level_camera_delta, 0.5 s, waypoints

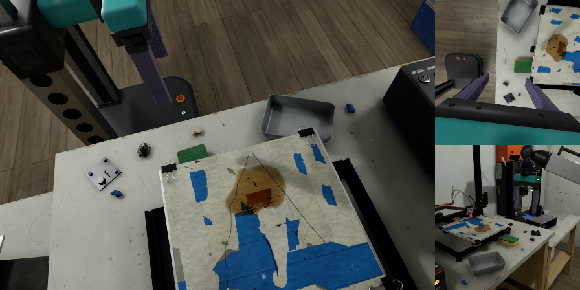R -139 368 360, 3 100 -1, 15 -2 -99, 103. Camera 594, -10 86 50, 99 11 0

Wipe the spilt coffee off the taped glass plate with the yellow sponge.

R505530490492538487484
